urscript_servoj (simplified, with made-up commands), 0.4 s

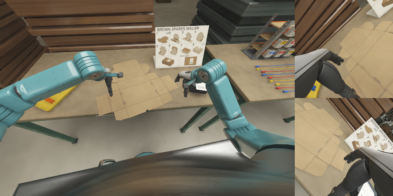R joints 19 30 -8 126 24 -97 20, 451 -271 963, -3 -3 -100, 100 6 -3, 96, tips 15 -12 123, 21 106 124, 4 106 125. L joints 74 32 -75 110 40 -93 75, 503 118 999, -5 3 -100, -100 -8 5, 96, tips 15 12 123, 21 -106 124, 4 -106 125. Torso joints 354. Base. Head -10 56. Camera 124 -12 1398, 55 -10 -83, -18 -98 0
right: servoj([0.3325, 0.5179, -0.1479, 2.1957, 0.4235, -1.6876, 0.3456])
right: rq_move(0)
right: set_thumb([0.015, -0.012, 0.123])
right: set_index([0.021, 0.106, 0.124])
right: set_middle([0.004, 0.106, 0.125])
left: servoj([1.2907, 0.5580, -1.3067, 1.9268, 0.7024, -1.6317, 1.3042])
left: rq_move(0)
left: set_thumb([0.015, 0.012, 0.123])
left: set_index([0.021, -0.106, 0.124])
left: set_middle([0.004, -0.106, 0.125])
set_torso([0.354])
set_base([0.000, 0.000, 0.0000])
set_head([-0.1830, 0.9742])

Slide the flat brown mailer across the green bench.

right: servoj([0.6624, 0.4251, -0.3036, 1.7520, 0.4181, -1.5905, 0.1972])
left: servoj([1.2882, 0.6149, -1.3163, 1.6907, 0.7329, -1.5236, 1.1854])
set_base([0.000, 0.000, -0.0001])
